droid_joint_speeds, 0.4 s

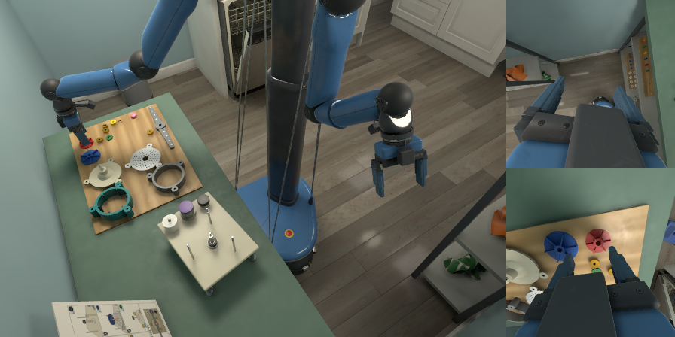R joints 48 31 58 0 -89 -19, 437 -609 62, 0 1 -100, -49 -87 -1, 66. L joints 58 -9 145 0 -109 -18, 254 496 267, 25 40 -88, 66 -73 -15, 94. Torso joints 839. Base. Camera 838 447 930, -52 -35 -78, -52 86 -4

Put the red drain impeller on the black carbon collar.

[0.07, 0.12, -0.28, 0.00, 0.18, -0.05, 0.30, 0.00, 0.00, 0.00, 0.00, 0.00, 0.00, 0.00, 0.000, 0.000, 0.000, 0.000]
